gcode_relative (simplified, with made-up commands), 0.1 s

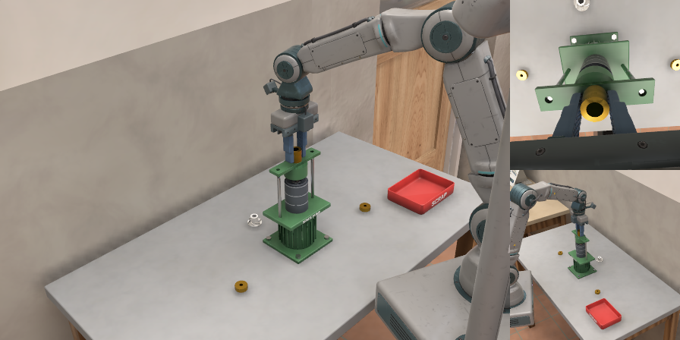R 464 274 1042, 0 1 -100, 39 -92 -1, 30. Camera -646 733 1719, 82 -26 -51, -34 -94 -6

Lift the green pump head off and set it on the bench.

G91 G1 X-4.0 Y-1.5 Z20.1 A0.0 B0.0 C0.0 S19.3
